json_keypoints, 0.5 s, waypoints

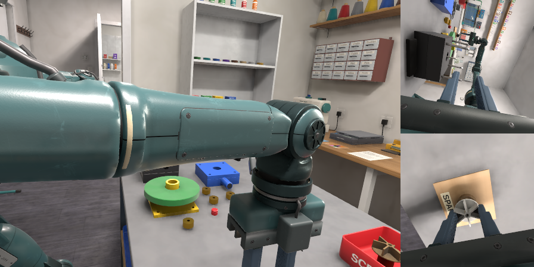R 429 -519 63, -1 0 -100, 99 -16 -1, 39. L 479 127 125, -15 -99 1, 1 1 100, 30. Base. Camera 203 -714 323, 48 85 -22, 88 -48 6
{"right": {"points": [429.5, -518.8, 183.0, 399.7, -514.2, 63.2, 457.8, -523.6, 62.8]}, "left": {"points": [496.7, 245.3, 123.9, 479.5, 126.7, 149.6, 478.8, 126.5, 99.9]}, "base": [0.0, 0.0, 0.000]}

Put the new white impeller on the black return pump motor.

{"right": {"points": [429.9, -508.3, 213.3, 402.5, -504.1, 93.4, 456.0, -512.7, 93.1]}, "left": {"points": [496.7, 245.3, 123.7, 479.5, 126.7, 149.6, 478.8, 126.4, 99.9]}, "base": [-0.1, -0.1, 0.000]}
